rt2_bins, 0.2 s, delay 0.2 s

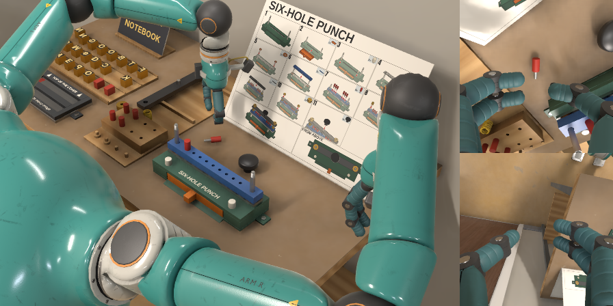R 381 -413 213, 0 0 -100, -25 97 0, 40, tips 0 -29 146, 12 28 146, -12 28 146. L 538 107 77, 0 -1 -100, -57 -82 0, 24, tips 0 21 129, 12 -20 130, -12 -20 130. Base. Camera -252 -721 909, 55 54 -64, 71 -71 1

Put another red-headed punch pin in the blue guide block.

0 128 128 128 128 128 128 173 128 128 128 128 128 128 128 128 128 129 128 113 128 128 129 205 128 128 128 128 128 128 128 128 128 128 128 128
